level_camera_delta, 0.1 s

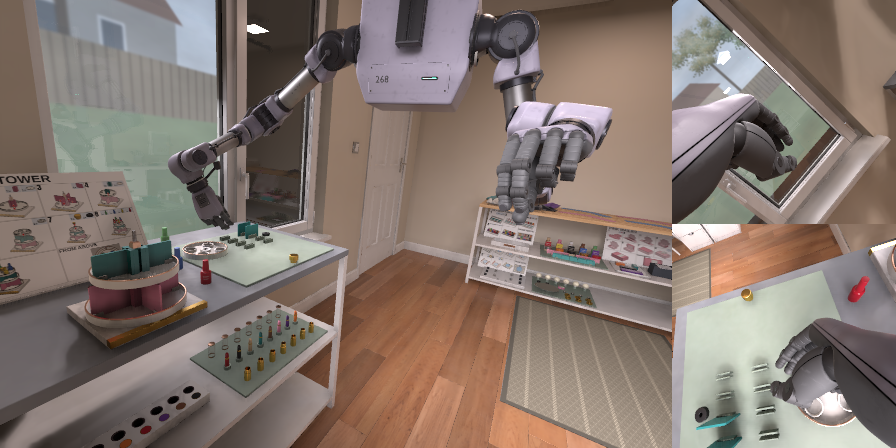R -348 268 1029, 25 66 71, 44 58 -69, 18, tips 15 30 124, 22 64 125, 5 64 125, -11 40 66, -27 38 60. L 221 54 366, -33 82 -46, 69 54 48, 15, tips 15 -32 125, 22 -62 125, 5 -62 126, -11 -40 66, -27 -38 59. Base. Camera 390, 2 24 97, 100 -8 0

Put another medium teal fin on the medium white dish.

R506507531488488492499t500500500i500501500m500500500r500500500l500500500 L500500500500500500500t500500500i501499500m500500500r500499500l500500500 B500500500
